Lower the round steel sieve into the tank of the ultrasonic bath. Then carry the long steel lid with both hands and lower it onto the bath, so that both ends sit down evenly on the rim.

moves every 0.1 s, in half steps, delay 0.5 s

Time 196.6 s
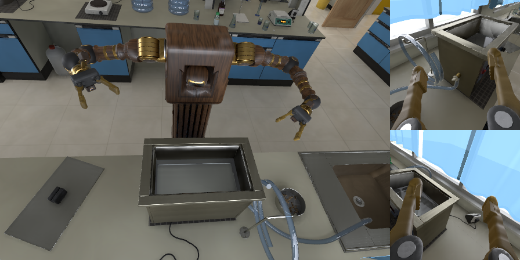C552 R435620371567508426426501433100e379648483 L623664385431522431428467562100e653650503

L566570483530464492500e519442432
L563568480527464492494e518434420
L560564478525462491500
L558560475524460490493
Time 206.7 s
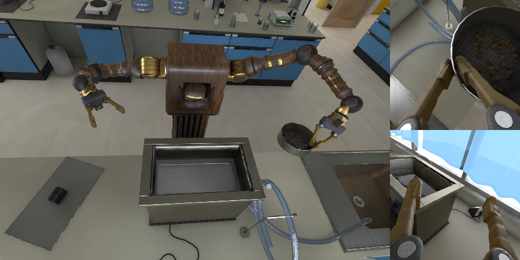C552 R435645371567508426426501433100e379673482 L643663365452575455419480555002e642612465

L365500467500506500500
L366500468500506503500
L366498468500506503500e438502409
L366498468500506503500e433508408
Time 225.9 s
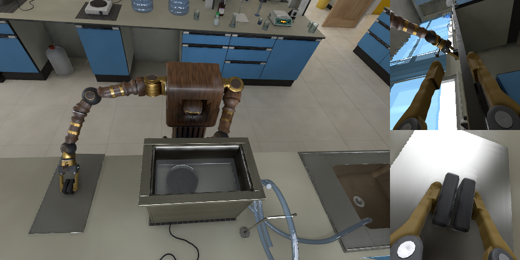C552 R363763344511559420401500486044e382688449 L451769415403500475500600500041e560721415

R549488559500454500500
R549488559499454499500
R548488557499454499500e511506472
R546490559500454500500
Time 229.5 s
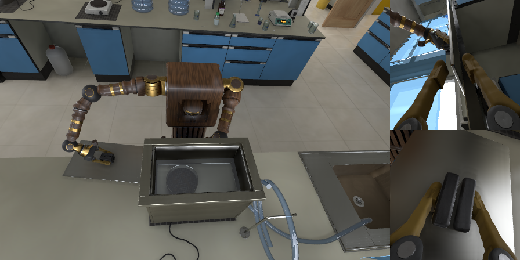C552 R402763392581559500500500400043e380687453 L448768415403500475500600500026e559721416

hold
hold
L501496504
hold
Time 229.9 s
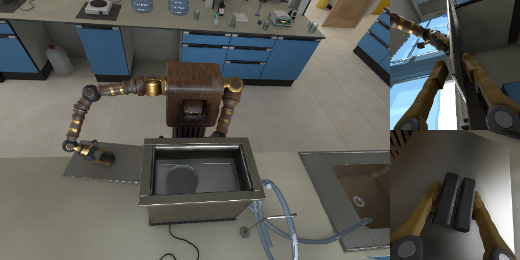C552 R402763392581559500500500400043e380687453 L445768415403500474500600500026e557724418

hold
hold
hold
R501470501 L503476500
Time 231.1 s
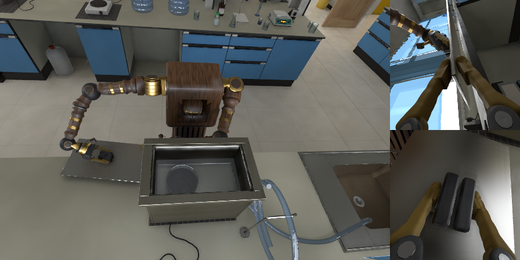C552 R402755390581559501500501400043e380687456 L445760413403501474501600500005e558720415

R500364503499504499500 L503368506
R501362504 L503366508
R501362504 L502366510
R501362504497504497500 L502366510
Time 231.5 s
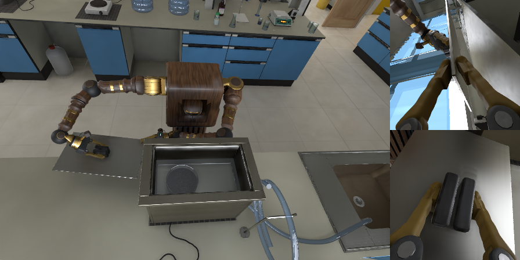C552 R402734387581559500500501400043e378687462 L445740410404501474501600500005e560705409

R501362504 L502366510
R501362504 L502366510
R501362504499504499500 L502366510
R503362503 L503364508
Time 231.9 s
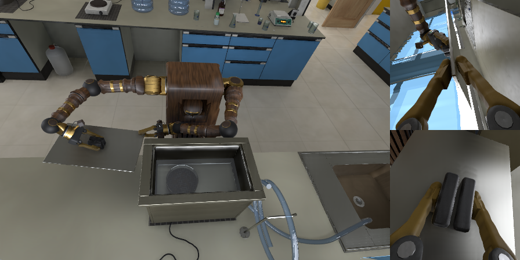C552 R402713387581559500499501400043e378687464 L445718410404501474501600500005e562687406

R507364501e527418443 L506366508
R525370497497504500500 L523372505
R547382492 L544382501
R577408483 L575408494500500503500
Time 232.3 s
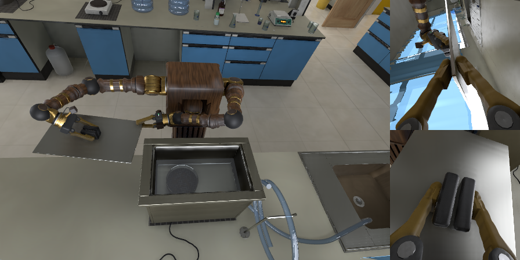C552 R402691387581559499498501400043e378682461 L445697410404501473501600500005e563668408

R603436477499502499500 L596438490500498503500
R620466474 L613468487
R625486474499500499500 L619486487499498501500
R628496474 L621496486499498501500
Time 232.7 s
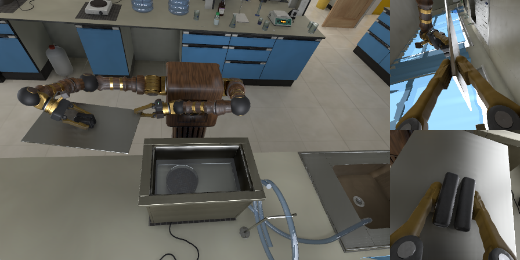C552 R404670387581559498497501400043e381672457 L447675409404501473501600500005e567650414

R628498474499500499500 L621500486
R628498474499500499500 L623500485501498501500
R630500472499500499500e538460437 L621502484501496501500
R628500471499498499500 L621502484
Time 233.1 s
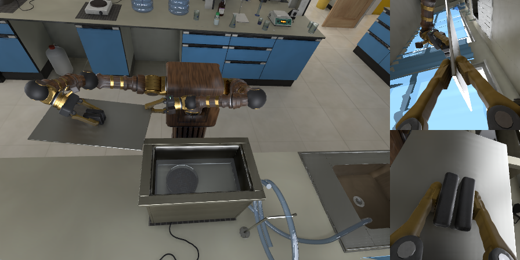C552 R420660383580559498497501400043e383665453 L463666406404500472501600500005e583642418

R628500471 L621502484500496500500
R630500472499498499500 L623502482500496500500
R628500474 L624502484500496500500
R628500474499500499500 L624504484500494500500
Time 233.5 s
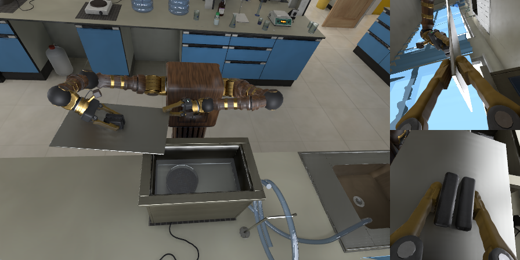C552 R441660378581559499499500400043e385661451 L483666403404500470500600500005e605645421

R628500474499500499500 L623504482
R628500474499500499500e582464415 L623504482500494500500
R628500474500500500500e586470414 L623502482500494500500
R628500474500500500500 L624502481500494500500
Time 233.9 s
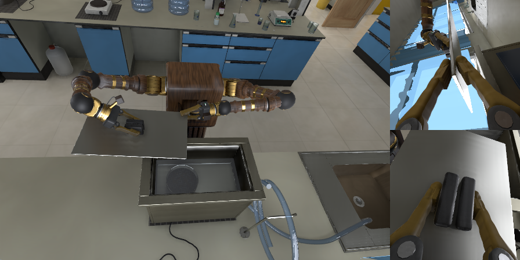C552 R462661373581559502502500400043e390655444 L504666399405500469500600500005e626652431

R627498475499500499500 L624502481500494500500
R625498477 L624502481500492500500
R625498477499500499500 L624502481
R624498478 L621502481500492500500
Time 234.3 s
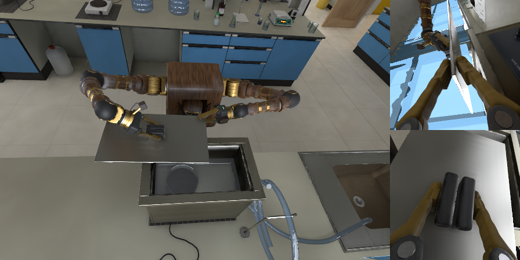C552 R484661369581559504504500400043e399648435 L524667396406500467500600500005e644664445

R620502477499500499500e616504429 L618506481
R603518480 L603522483500494500500
R580534486 L580538486
R547544492 L549548489
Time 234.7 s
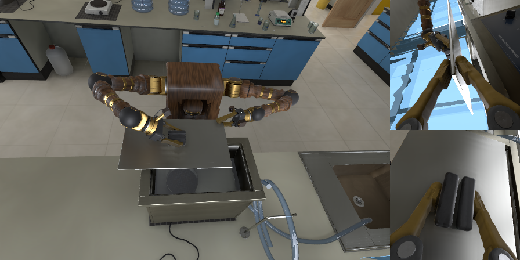C552 R505662364580559506507500400043e412643424 L545667392406500465500600500005e654676461

R521542498500504500500 L524548495
R506528503500504500500 L508534500
R501512504500506500500 L503520500
L501508501
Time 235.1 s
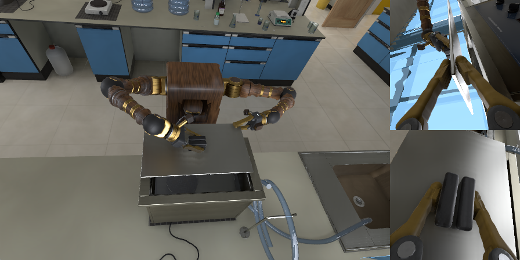C552 R525664359580559508509500400043e428640416 L564669389407500463500600500005e657681474

R499496504
hold
hold
R499498504 L499502504
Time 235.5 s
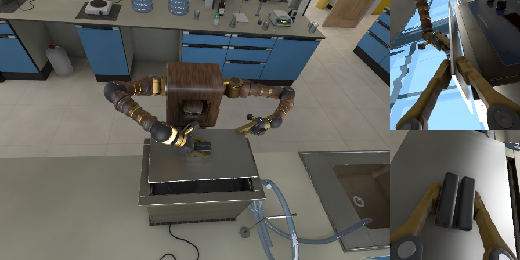C552 R529671358581559507509500400043e431643413 L568676388407500462500600500005e657684477

R499502504 L499504504
R497506506 L497508506
R499506504 L499508504500498500500
R499506504 L499508504
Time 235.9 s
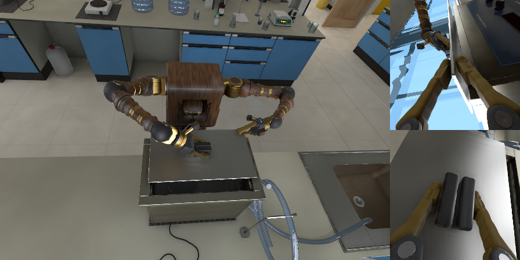C552 R529671358580559507508500400043e431642413 L568676387408500462500600500005e657684477

R499504504 L499508504
R499504504 L499508504
R499504504 L499506504
R497496506500502500500 L499498504500500500500
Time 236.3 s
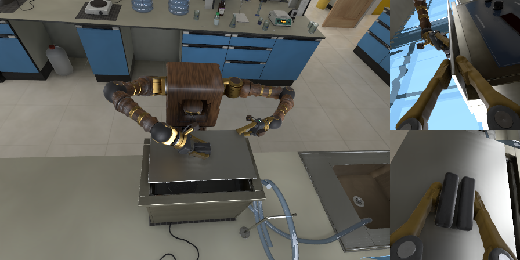C552 R529672358580559507508500400043e431643413 L568678387408500462500600500005e657684477

hold
hold
R499496504
hold
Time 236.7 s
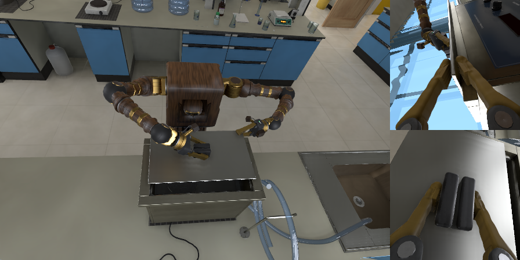C552 R529674358581559507508500400043e431643412 L568679387408500462500600500005e657684477

hold
R501498504500502500500 L501500504500498500500
R501500504 L501500504500498500524
hold
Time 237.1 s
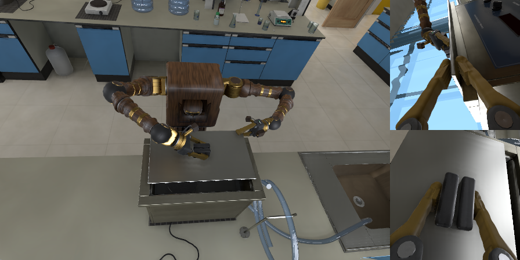C552 R529674358581559506508500400043e430643413 L568679387408500462500600500005e657684477

hold
hold
L499498504
hold
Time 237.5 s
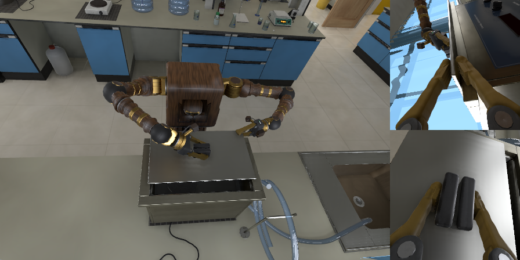C552 R529674358581559507508500400043e430643412 L568679387408500461500600500005e657684477

hold
hold
L513498521
R500500503 L528498541
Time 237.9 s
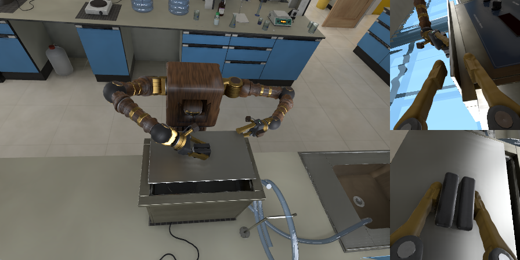C552 R529674358581559506508500400043e431643412 L568679388408500461500600500030e658684478

R500500492 L552494564
R501500476 L572490575
R502500463 L588484571
R502500455 L592480558
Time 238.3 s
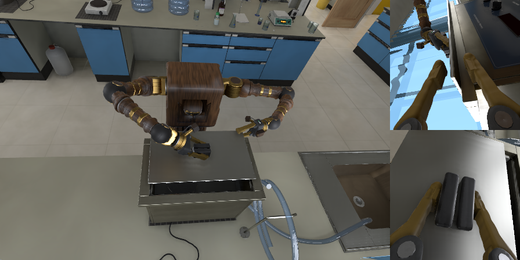C552 R529674358581559506508500400043e431643412 L568679388408500461500600500030e658684478

R502500455 L580480544
R501500456 L560484533
R501498462 L536490521
R501498467
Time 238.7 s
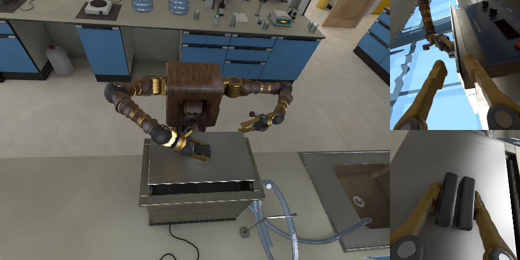C552 R529674356581559506508500400043e432644412 L577678398408500460500600500030e658685490

R501498482
hold
hold
hold
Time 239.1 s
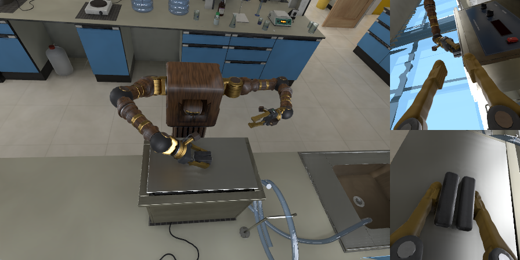C552 R530674348581559507508501400044e438646408 L589676405408500460500600500030e656686503

hold
R499496507500502500500
hold
hold
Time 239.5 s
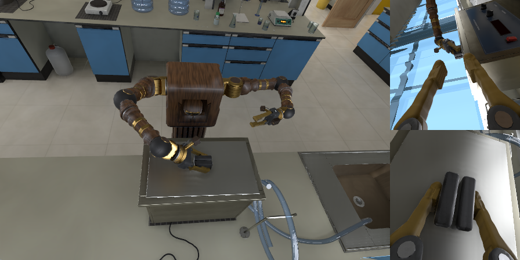C552 R530674344581559506507501400043e441647406 L590675405408500461500600500030e656686504

hold
hold
R499496507500502500500
hold
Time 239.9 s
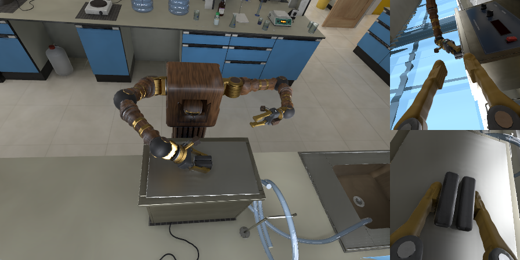C552 R530674344581559506507501400043e442647406 L590675405408500461500600500030e656686504

hold
R497498509500498500539
hold
hold
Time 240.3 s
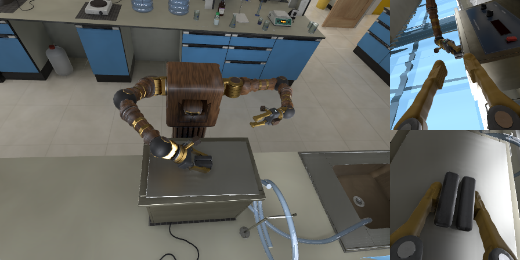C552 R530674344581559506507501400043e441647406 L590675405408500461500600500030e656686504

hold
hold
hold
R497498506
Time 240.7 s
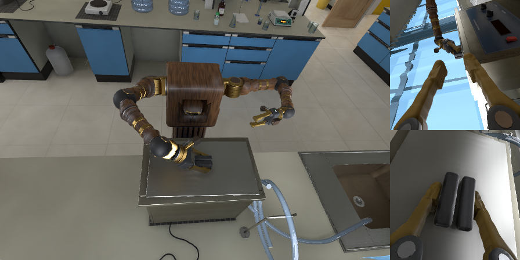C552 R530674344581559506507500400048e441647407 L590675405408500461500600500030e656686504

R490482504
R480462503500498500500
R463440503
R446424504
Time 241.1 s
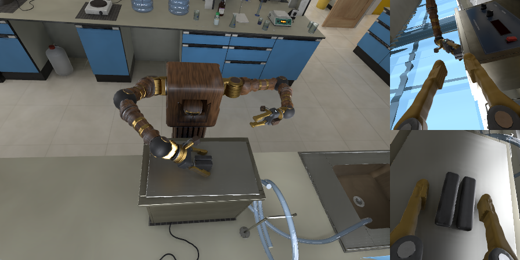C552 R530674344581559506507501400082e441647406 L590675405408500461500600500030e656686504

R425422503
R411426503
R407438502
R412450504
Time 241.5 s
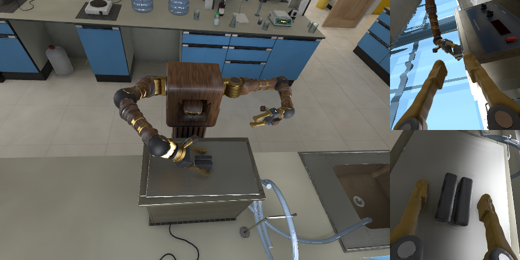C552 R528670343581559507508501400082e442647407 L590675405408500461500600500030e656686504

R432464507
R451476508
R472488512
R488498513
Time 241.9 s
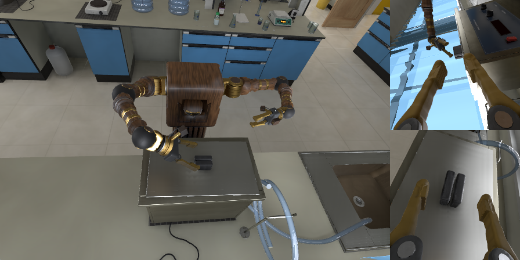C552 R516657342581559507508501400082e440643409 L590675405408500461500600500030e656686504

hold
hold
hold
hold
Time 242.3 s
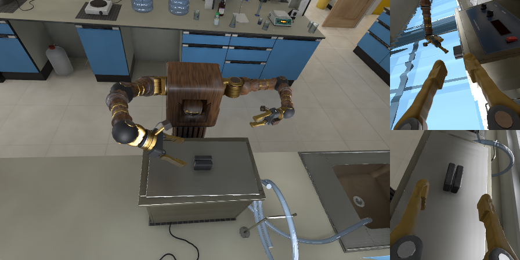C552 R505650341581558507508500400082e438642410 L590675405408500461500600500030e656686504

hold
R500506511
hold
hold
